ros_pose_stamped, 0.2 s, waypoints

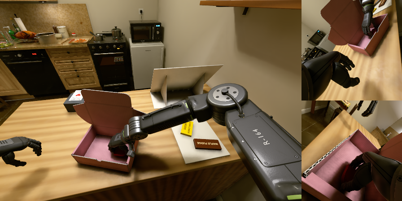R 432 121 862, 0 0 -100, 24 97 0, 48, tips 13 4 105, 17 64 105, 4 65 105, -10 65 102, -23 60 92. L 372 407 965, 0 -1 -100, -82 57 0, 30, tips 12 -18 104, 18 -61 106, 3 -61 105, -10 -61 103, -23 -63 91. Base. Head -4 39. Camera 138 -3 1394, 77 -5 -63, -7 -100 0
right_pose: {position: {x: 0.4317, y: 0.1207, z: 0.8616}, orientation: {x: 0.120, y: 0.993, z: 0.001, w: 0.001}}
right_gripper: {position: 0.0478}
right_thumb: {thumb_x: 0.0130, thumb_y: 0.0043, thumb_z: 0.1048}
right_index: {index_x: 0.0174, index_y: 0.0642, index_z: 0.1053}
right_middle: {middle_x: 0.0039, middle_y: 0.0653, middle_z: 0.1052}
right_ring: {ring_x: -0.0101, ring_y: 0.0654, ring_z: 0.1021}
right_little: {little_x: -0.0235, little_y: 0.0603, little_z: 0.0915}
left_pose: {position: {x: 0.3716, y: 0.4070, z: 0.9651}, orientation: {x: 0.462, y: -0.887, z: 0.002, w: 0.002}}
left_gripper: {position: 0.0301}
left_thumb: {thumb_x: 0.0125, thumb_y: -0.0180, thumb_z: 0.1042}
left_index: {index_x: 0.0179, index_y: -0.0608, index_z: 0.1057}
left_middle: {middle_x: 0.0033, middle_y: -0.0608, middle_z: 0.1051}
left_ring: {ring_x: -0.0103, ring_y: -0.0612, ring_z: 0.1025}
left_little: {little_x: -0.0226, little_y: -0.0631, little_z: 0.0915}
base: {forward: 0.0000, left: 0.0000, turn_left: 0.000}
head: {pan: -0.067, tilt: 0.680}

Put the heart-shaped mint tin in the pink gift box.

right_pose: {position: {x: 0.4317, y: 0.1207, z: 0.8618}, orientation: {x: 0.120, y: 0.993, z: 0.001, w: 0.001}}
right_gripper: {position: 0.0493}
right_thumb: {thumb_x: 0.0128, thumb_y: 0.0037, thumb_z: 0.1048}
right_index: {index_x: 0.0176, index_y: 0.0649, index_z: 0.1053}
right_middle: {middle_x: 0.0039, middle_y: 0.0660, middle_z: 0.1052}
right_ring: {ring_x: -0.0100, ring_y: 0.0662, ring_z: 0.1020}
right_little: {little_x: -0.0235, little_y: 0.0623, little_z: 0.0915}
left_pose: {position: {x: 0.3715, y: 0.4069, z: 0.9652}, orientation: {x: 0.463, y: -0.887, z: 0.002, w: 0.001}}
left_gripper: {position: 0.0302}
left_thumb: {thumb_x: 0.0126, thumb_y: -0.0178, thumb_z: 0.1042}
left_index: {index_x: 0.0179, index_y: -0.0605, index_z: 0.1057}
left_ring: {ring_x: -0.0103, ring_y: -0.0613, ring_z: 0.1025}
left_little: {little_x: -0.0226, little_y: -0.0632, little_z: 0.0915}
